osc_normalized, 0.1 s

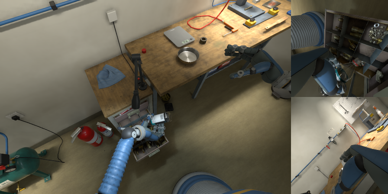R 697 -400 1036, 62 77 -14, 78 -61 11, 154, tips 26 -17 196, 37 167 198, 7 168 200, -22 168 194. L 745 58 634, 52 -76 -39, 66 8 75, 65, tips 27 -26 198, 37 -117 199, 7 -117 200, -22 -115 193. Camera 448 237 1599, 46 -20 -87, -49 -87 -6

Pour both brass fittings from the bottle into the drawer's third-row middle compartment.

[0.000, 0.000, 0.000, 0.000, 0.000, 0.000, -1.00, 0.000, 0.000, 0.000, 0.000, 0.000, 0.000, 0.000, 0.000, 0.000, 0.000, 0.000, 0.000, 0.019, 0.035, 0.017, -0.095, 0.052, -0.001, 0.34, 0.000, 0.000, 0.000, 0.000, 0.000, 0.000, 0.000, 0.000, 0.000, 0.000, 0.000, 0.000]
